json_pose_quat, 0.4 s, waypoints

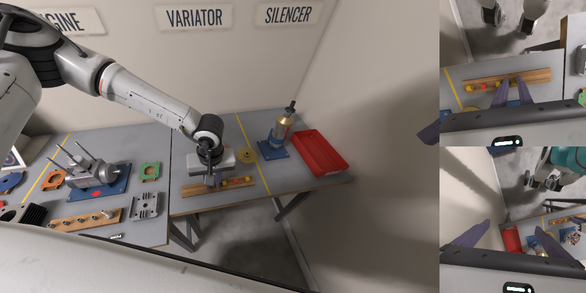R 372 -347 1173, 0 0 -100, 0 100 0, 128. L 370 86 855, 0 0 -100, -36 93 0, 23. Base. Head 11 49. Camera 146 15 1335, 64 13 -76, 20 -98 0
{"right": {"position": [0.372, -0.347, 1.173], "rotation": [0.000, 0.000, 1.000, 0.000], "gripper": 0.128}, "left": {"position": [0.370, 0.086, 0.855], "rotation": [0.001, -0.186, 0.983, 0.002], "gripper": 0.023}, "base": [0.000, 0.000, 0.000], "head": [0.199, 0.861]}

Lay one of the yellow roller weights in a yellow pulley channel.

{"left": {"position": [0.370, 0.085, 0.855], "gripper": 0.007}, "head": [0.197, 0.860]}
